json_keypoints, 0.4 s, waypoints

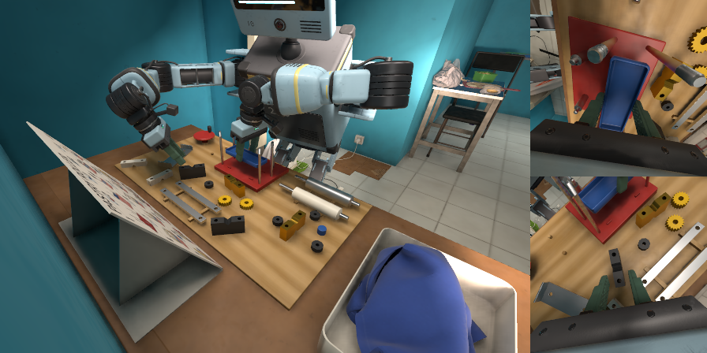R 553 -160 87, -36 34 -87, 69 72 0, 34. L 426 -3 88, -5 -20 -98, 98 -18 -1, 49. Base. Camera 1002 401 470, -72 -42 -55, -51 86 2
{"right": {"points": [595.9, -201.0, 191.2, 533.8, -179.5, 87.2, 571.3, -140.1, 87.1]}, "left": {"points": [431.3, 20.9, 205.2, 459.7, -9.8, 87.5, 391.7, 2.9, 88.1]}, "base": [0.0, 0.0, 0.000]}

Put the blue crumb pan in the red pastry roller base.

{"right": {"points": [595.8, -201.0, 191.3, 533.7, -179.5, 87.3, 571.1, -140.2, 87.2]}, "left": {"points": [430.7, 21.4, 185.0, 456.3, -8.7, 67.4, 394.4, 2.3, 67.9]}, "base": [-0.2, 0.0, 0.000]}
